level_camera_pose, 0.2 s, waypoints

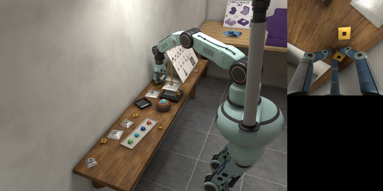R 72 935 1646, 1 100 3, -95 0 31, 27, tips 0 -20 147, 20 10 148, -20 11 147. Base. Camera 961, -3 54 84, 100 5 0
R518734661501600503405500531027t500500500i500500500m500500500 B500500500

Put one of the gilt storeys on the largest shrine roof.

R518729661501600503405500531012i495500499m505499499
